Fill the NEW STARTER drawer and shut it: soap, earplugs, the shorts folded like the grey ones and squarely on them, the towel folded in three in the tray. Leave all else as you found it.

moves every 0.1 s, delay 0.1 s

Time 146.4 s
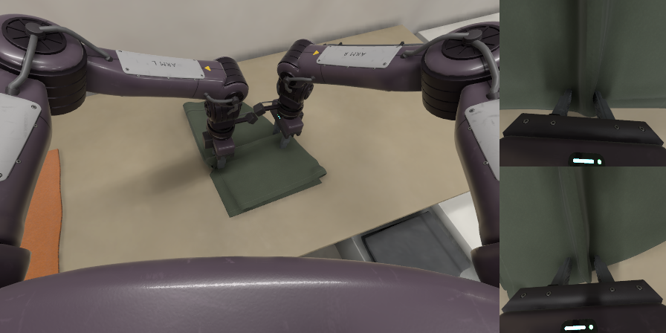C561 R525656362492600497465500594043e570550311 L477656344484599494535500406042e437548311 E500560

hold
L499502498500500500500
hold
R500501499500500500494 L499502498500500500494
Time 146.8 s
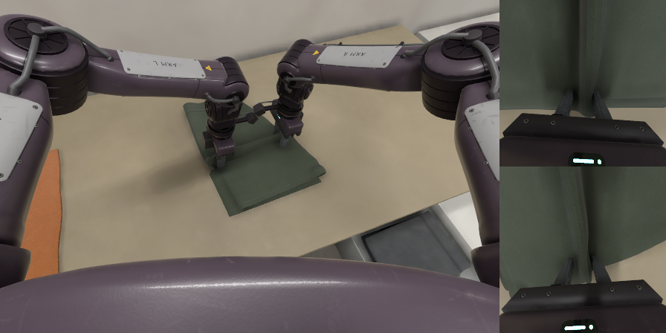C561 R525656362492600497465500594036e570550311 L477656344484599494535500406036e437548311 E500560

hold
hold
hold
R501502498501500500493 L499502499500500500493
hold
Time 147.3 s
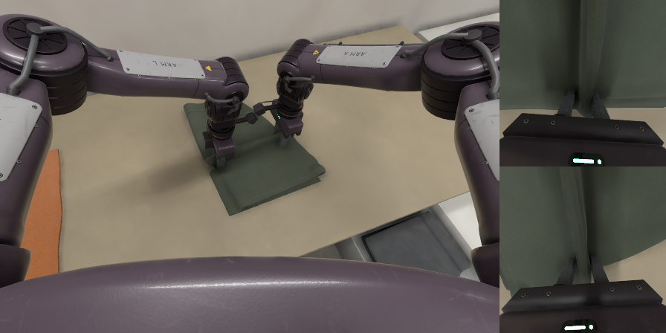C561 R525656362492600497465500594030e570550311 L477656344484599494535500406031e437548311 E500560

hold
hold
R500502498500500500494 L499502498500500500493
hold
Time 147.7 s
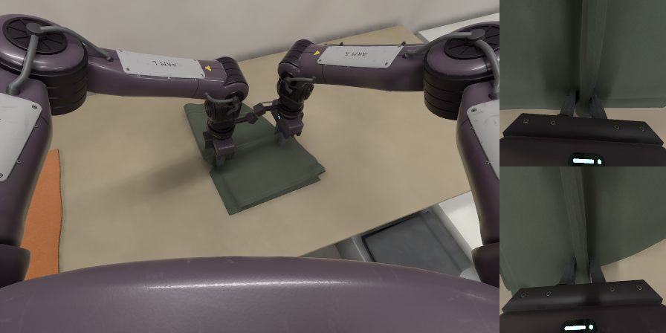C561 R525656362492600498465499594024e571550311 L477656344484599494535500406025e437548311 E500560

hold
R501502498
R501502498499500500493 L499502498499500501492
hold
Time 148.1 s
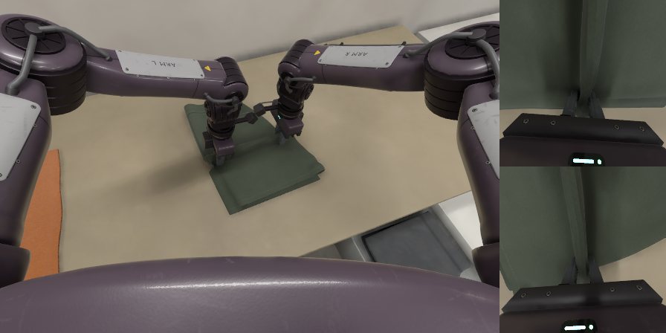C561 R525656362491600497465499594014e571550311 L478655344484599495535501406014e437548311 E500560

hold
hold
R501502499500500499494 L499502498500500500495
hold
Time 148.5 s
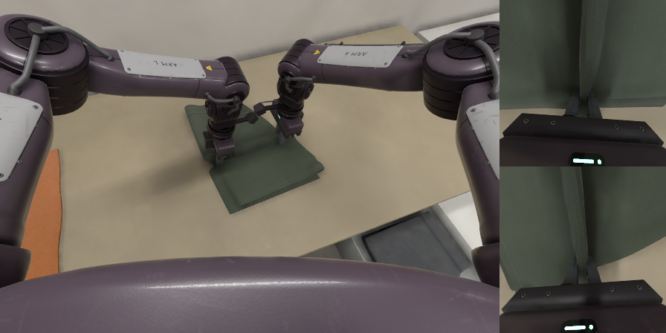C561 R525656362491600497465500594011e570550311 L478655344484599494535500406011e438548311 E500560

hold
R501502498
R501502498500500500495 L499502499499500500495
hold
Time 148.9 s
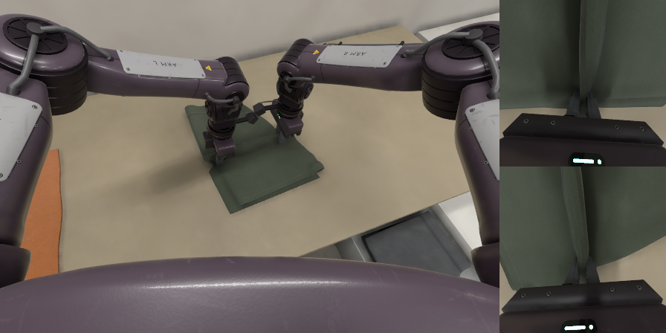C561 R525656362492600497465500594010e570550311 L478655344484599494535500407009e437548311 E500560

hold
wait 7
R501497499 L499497498e503497500
R501492498 L499492498e501494501
R500485498 L499486498e500491500
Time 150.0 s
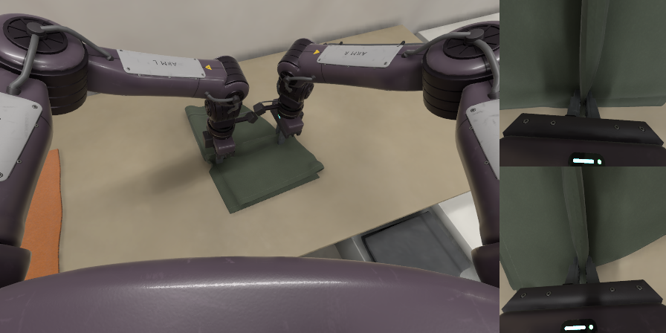C561 R525655362492600497465500594010e570550311 L478655344484599494536500407008e437548311 E500560

R500478498 L499479498
R501473498 L499474498
R501472498e501483499 L499473497
R500472499 L499473498
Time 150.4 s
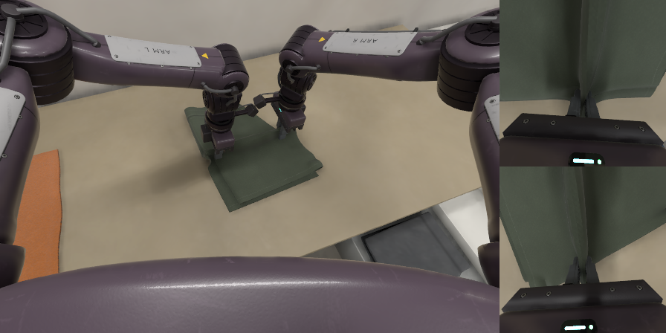C561 R525647362492600497465500594010e573545310 L477647344484599494535500406008e435542310 E500560

R500472499 L499473499e502482498
R501472499500500500500 L499472499e505476497
R501472498 L499472499e505473495
R501471498 L499473498e505476495
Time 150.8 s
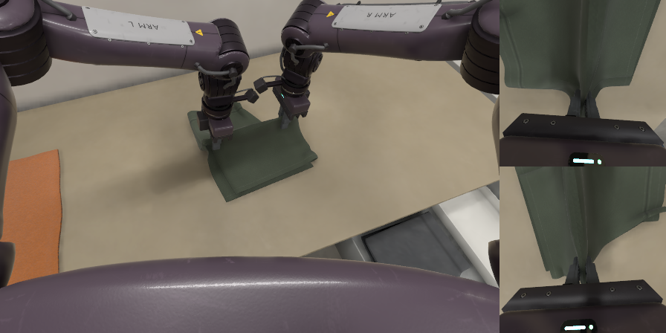C561 R525635362492600497465500593010e575537309 L478635344484599494535500406008e435533309 E500560

R500471498 L499473498e503481495
R500472499 L499472498e502484495
R500472499 L499472499e503482494
R499472498 L498473499e505480493
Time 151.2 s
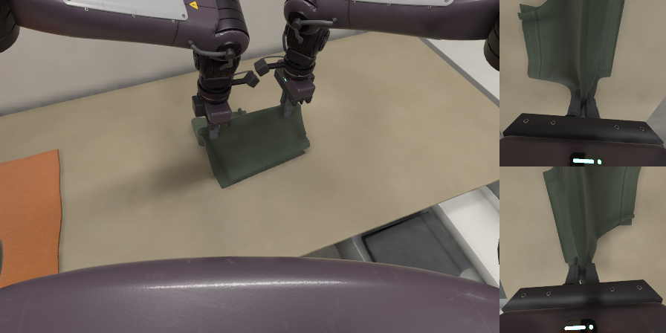C561 R525622362492600497465500593010e576530307 L477623344484599494536500407008e434523306 E500560

R498472496500501500500 L497473498500501501500e504481492
R495474494500503500500 L495474498500502500500e503481491
R492475492500504500500e494486497 L492475499500504500500e502479489
R489477490500505500500e492484496 L487477500500505500500e499482490
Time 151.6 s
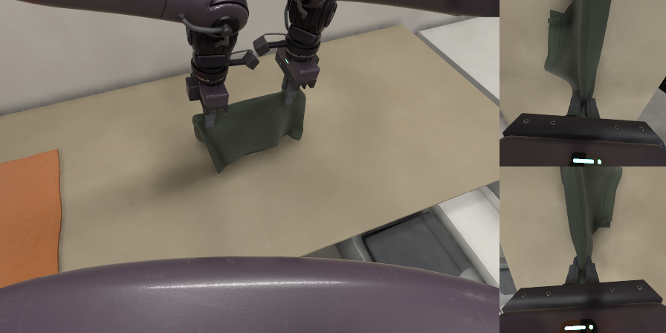C561 R524610361491600497467500594010e576524305 L476611344484599494534500406008e434514302 E500560

R487479488500507500500e492487497 L484479500500506500500
R484482487500508500500e492488497 L482481500500508500500
R483484486500508500500e491488497 L481483500500508501500
R483485486500508500500e491490497 L480484500500508501500
